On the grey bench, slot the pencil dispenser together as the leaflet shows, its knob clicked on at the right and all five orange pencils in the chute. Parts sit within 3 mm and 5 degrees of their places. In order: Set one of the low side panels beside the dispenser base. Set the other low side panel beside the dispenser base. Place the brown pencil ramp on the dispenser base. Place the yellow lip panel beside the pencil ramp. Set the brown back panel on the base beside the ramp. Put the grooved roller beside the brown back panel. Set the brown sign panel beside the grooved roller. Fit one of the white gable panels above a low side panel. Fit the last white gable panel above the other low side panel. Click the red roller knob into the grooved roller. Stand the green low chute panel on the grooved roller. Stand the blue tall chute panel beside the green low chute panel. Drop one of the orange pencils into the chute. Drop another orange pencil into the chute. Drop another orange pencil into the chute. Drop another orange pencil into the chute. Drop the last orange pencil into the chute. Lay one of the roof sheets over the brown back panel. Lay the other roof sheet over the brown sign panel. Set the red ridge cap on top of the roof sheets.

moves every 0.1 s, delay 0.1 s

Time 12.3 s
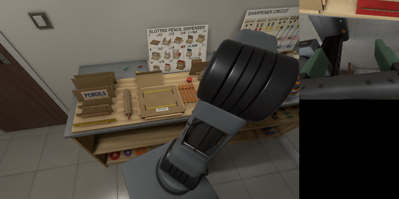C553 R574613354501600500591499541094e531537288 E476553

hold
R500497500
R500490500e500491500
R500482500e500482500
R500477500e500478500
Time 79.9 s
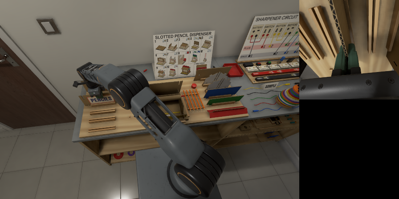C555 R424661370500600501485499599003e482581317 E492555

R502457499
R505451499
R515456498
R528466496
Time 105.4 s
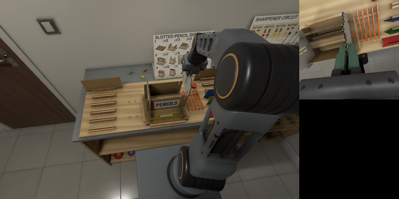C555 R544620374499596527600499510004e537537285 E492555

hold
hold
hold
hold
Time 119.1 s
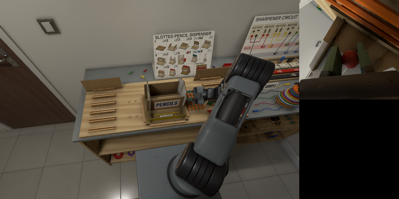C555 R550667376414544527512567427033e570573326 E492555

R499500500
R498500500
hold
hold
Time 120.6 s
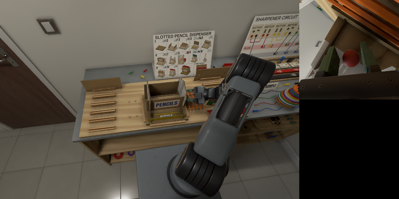C555 R551666376414544527512567427045e570573326 E492555

R531485501495503491500
R537479500492506485500
R542476499489507481500
R547478497487508477500
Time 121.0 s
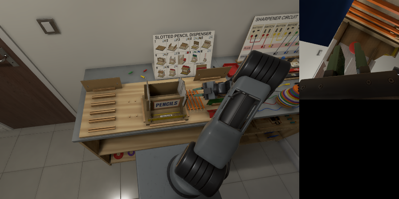C555 R565659377425560527518558421021e571567320 E492555

R553484497486509475500
R555492497486509474500
R557501497486509474500
R559508496486510474500
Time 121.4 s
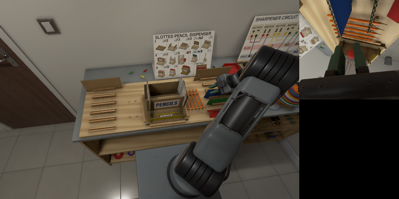C555 R589653375456588520523532408021e569559313 E492555

R555514495486509476500
R550517496487508477500
R540517497490506481500
R527512498493504486500
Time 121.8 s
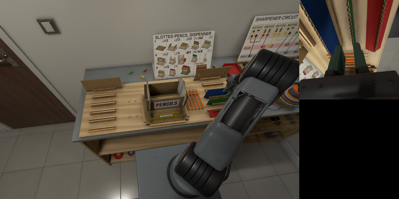C555 R612658374491599506517507402021e572562315 E492555

R514507499496503492500
R505504500
hold
hold
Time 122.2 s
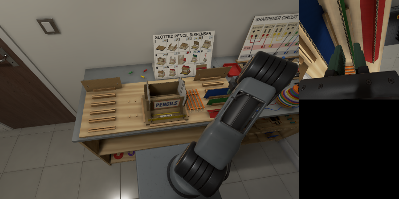C555 R617661373500600501514501401021e573566317 E492555

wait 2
R500505500
R500510500
R500517500
R500520501500500500480
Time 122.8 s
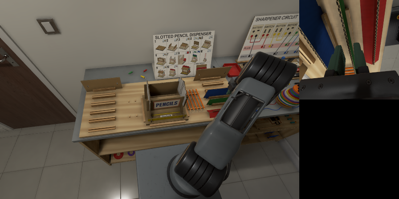C555 R617663373500600501514501401021e574567318 E492555

R500517501
R500512500
hold
hold
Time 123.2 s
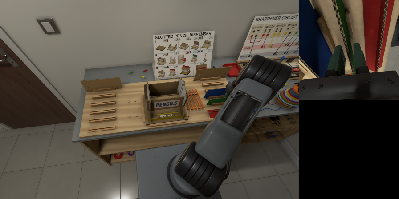C555 R617670374500600501514501401021e576571320 E492555

R500500500
hold
hold
hold
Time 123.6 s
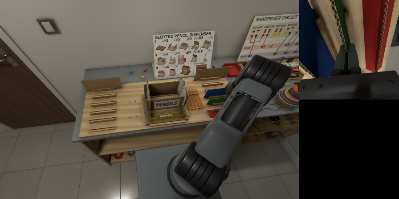C555 R617671373500600501514501401003e576571320 E492555

R500496501
R500490501
R499480500
R497470500500500500500
R495459500
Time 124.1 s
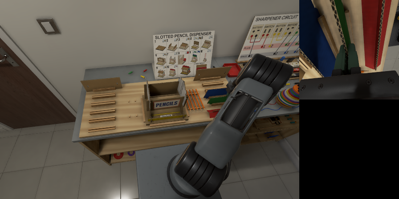C555 R617666373501600501514501401003e574568319 E492555

R492451500
R490447499
R489444499
R489443499
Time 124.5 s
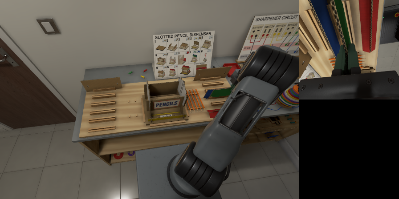C555 R614646373501600501514501401003e568558313 E492555

R488444499
R483450499
R476458499
R465472499
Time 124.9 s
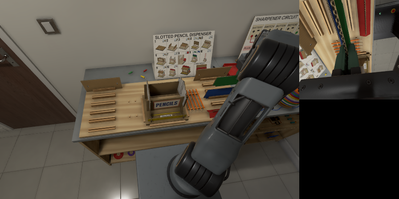C555 R608622372501600501514501401003e561550306 E492555

R454485498
R446494498
R443498497
R441500497
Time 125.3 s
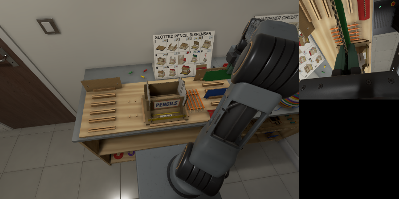C555 R589614371501600501514501401003e551543299 E492555

R441500497
R440501497
R441501497
R441500498
